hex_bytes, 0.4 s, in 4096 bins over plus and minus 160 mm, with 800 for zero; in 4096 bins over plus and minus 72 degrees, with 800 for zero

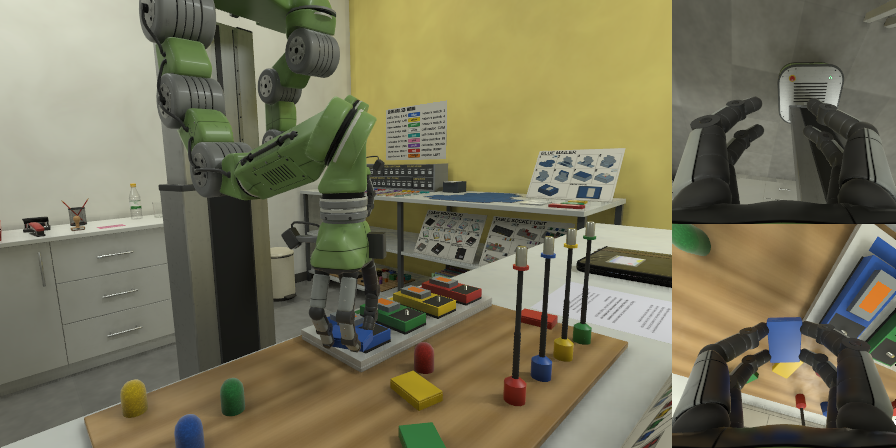R 9 225 483, 1 100 -1, 40 1 91, 32, tips 18 -23 146, 18 25 146, -18 25 146, -18 -23 146. L 44 141 1022, 0 100 0, -64 0 -77, 49, tips 18 33 147, 18 -32 147, -18 -32 147, -18 32 147. Base. Camera 1057, -1 17 99, 100 3 0

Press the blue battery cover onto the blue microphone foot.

9DEBDC7C1801807A29DD48008008008008008008008008008008008007F87FA7FF8008008009B5800800800800800800800800800800800800800800800
